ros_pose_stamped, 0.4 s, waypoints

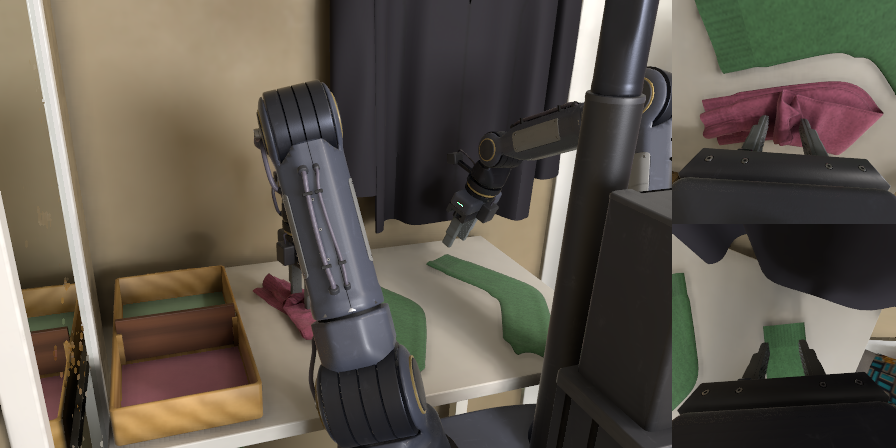R 551 -172 71, 34 18 -92, 46 -89 0, 42. L 471 181 28, -1 0 -100, -97 -25 1, 44. Base. Camera -502 424 580, 88 -28 -38, -30 -95 1
right_pose: {position: {x: 0.5509, y: -0.1723, z: 0.0712}, orientation: {x: -0.954, y: -0.230, z: -0.188, w: 0.046}}
right_gripper: {position: 0.0417}
left_pose: {position: {x: 0.4710, y: 0.1813, z: 0.0281}, orientation: {x: 0.789, y: -0.614, z: -0.004, w: 0.004}}
left_gripper: {position: 0.0444}
base: {forward: 0.0000, left: 0.0000, turn_left: 0.000}

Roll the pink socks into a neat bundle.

right_pose: {position: {x: 0.5510, y: -0.1722, z: 0.0712}, orientation: {x: -0.954, y: -0.230, z: -0.188, w: 0.046}}
left_pose: {position: {x: 0.4528, y: 0.1752, z: 0.0623}, orientation: {x: 0.762, y: -0.648, z: -0.002, w: 0.001}}
base: {forward: -0.0001, left: -0.0002, turn_left: 0.000}
